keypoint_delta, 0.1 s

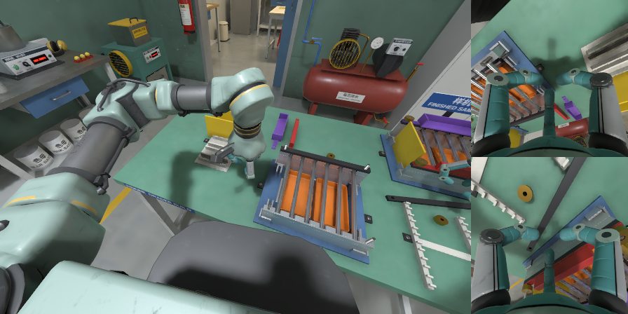R 659 446 270, 0 100 0, 15 0 99, 36, tips 0 -26 133, 22 13 133, -23 13 133. L 31 398 318, 4 99 10, -93 -1 37, 23, tips 0 20 133, 17 -10 132, -17 -10 132. Base. Camera 1335, 0 75 66, 100 0 0

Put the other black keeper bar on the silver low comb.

R497519501499500495498500505t500500499i501501500m499500500 L500500500496500501504500498t500500499i500500500m500500500 B500500500
